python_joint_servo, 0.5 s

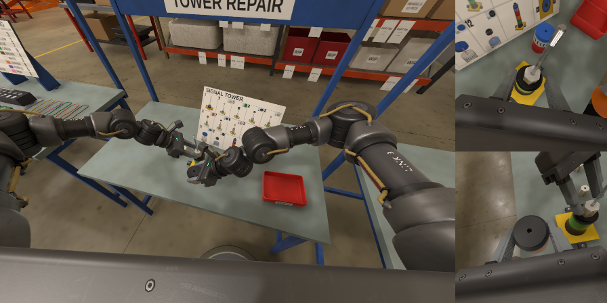R joints 82 9 -104 114 -28 -29 97, 415 143 167, 17 74 -65, 98 -22 0, 55. L joints 83 48 -106 104 -30 5 71, 549 173 131, 20 -65 -73, -95 -30 0, 50. Torso joints 776. Base. Camera 127 4 665, 62 3 -78, 5 -100 0
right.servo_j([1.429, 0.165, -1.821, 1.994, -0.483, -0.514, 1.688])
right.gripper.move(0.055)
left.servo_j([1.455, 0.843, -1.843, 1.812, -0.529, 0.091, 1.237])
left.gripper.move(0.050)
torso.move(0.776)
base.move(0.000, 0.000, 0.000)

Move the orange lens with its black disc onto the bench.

right.servo_j([1.206, 0.170, -1.932, 1.827, -0.259, -0.509, 1.378])
right.gripper.move(0.045)
left.servo_j([1.425, 0.805, -1.847, 1.780, -0.505, 0.075, 1.229])
